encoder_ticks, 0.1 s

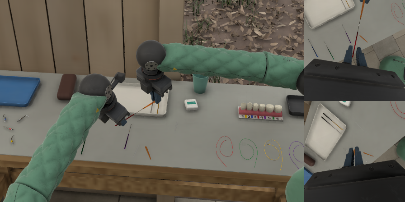R joints 83 57 -75 102 -109 105 136, 806 -420 169, 12 -27 -95, -99 7 -14, 6. L joints 81 10 -74 84 -96 72 -25, 818 -262 169, 8 -51 -85, -99 7 -14, 13. Torso joints 574. Camera 27 538 1069, 51 -62 -59, -77 -64 0
2988,2698,1200,3213,802,3246,3592,6,2968,2162,1205,3009,954,2866,1767,13,574

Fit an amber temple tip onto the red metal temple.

2989,2696,1200,3213,802,3247,3592,0,2968,2163,1206,3009,956,2867,1766,0,574
